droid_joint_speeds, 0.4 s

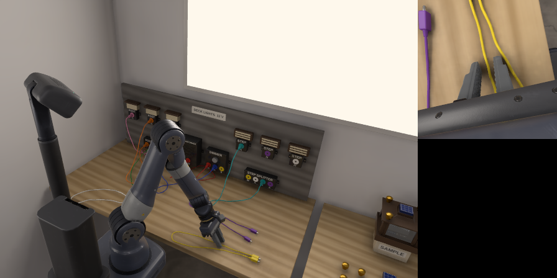R joints 34 32 121 -68 24 117, 310 -269 15, 2 -47 -88, -100 -4 -1, 21. Torso joints 425. Base. Camera -566 -613 1037, 79 38 -49, 45 -89 4

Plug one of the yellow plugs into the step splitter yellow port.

[0.00, 0.00, -0.01, 0.05, 0.01, -0.05, 1.00, -0.001, 0.000, 0.000, 0.000]
